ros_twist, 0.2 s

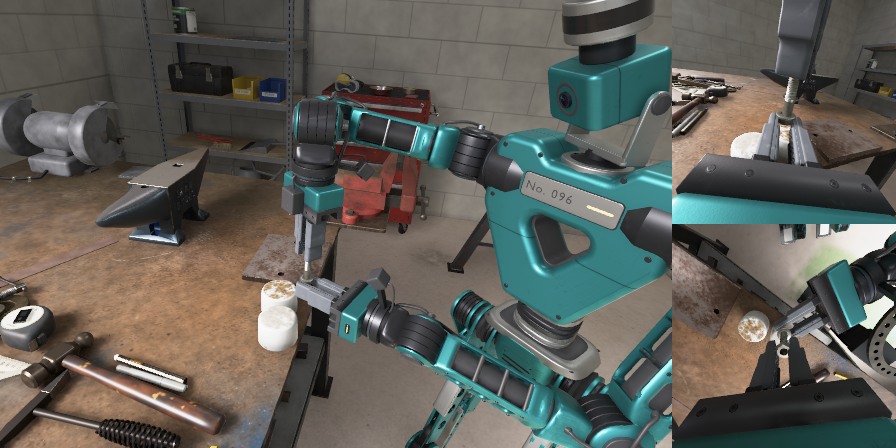R 443 -214 175, 3 -1 -100, -4 100 -2, 17. L 444 -213 100, 41 -91 3, -91 -42 -3, 17. Camera 737 263 518, -52 -72 -46, -83 56 6

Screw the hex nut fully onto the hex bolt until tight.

right_twist: {linear: {x: 0.000, y: 0.000, z: 0.000}, angular: {x: 0.06, y: -0.03, z: -2.00}}
right_gripper: {position: 0.000}
left_twist: {linear: {x: 0.000, y: 0.000, z: 0.000}, angular: {x: 0.00, y: 0.00, z: 0.00}}
left_gripper: {position: 0.000}
